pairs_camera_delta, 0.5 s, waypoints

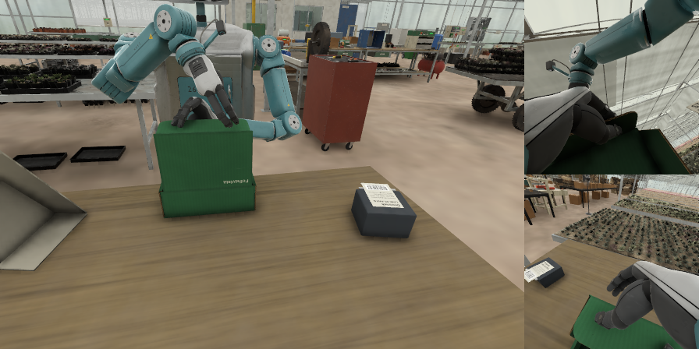R -72 -141 625, 43 65 63, 17 62 -76, 44, tips 15 17 125, 21 76 126, 4 76 126. L -202 -120 652, -38 59 -72, -7 75 66, 0, tips 15 -40 124, 22 -51 126, 4 -53 126. Base. Camera 1287, 3 -87 -49

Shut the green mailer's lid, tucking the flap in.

R: position x=+3 y=+26 z=+19 rotation rx=+0.6 ry=+0.0 rz=+0.0 grip=+1 thumb thumb_x=+0 thumb_y=+0 thumb_z=+0 index index_x=+0 index_y=+0 index_z=+0 middle middle_x=+0 middle_y=+0 middle_z=+0 | L: position x=+0 y=+5 z=+1 rotation rx=+0.5 ry=+0.1 rz=-0.2 thumb thumb_x=+2 thumb_y=-26 thumb_z=-12 index index_x=-4 index_y=+22 index_z=-11 middle middle_x=+1 middle_y=+11 middle_z=-5 | base forward=+0 left=+0 turn_left=+0.0
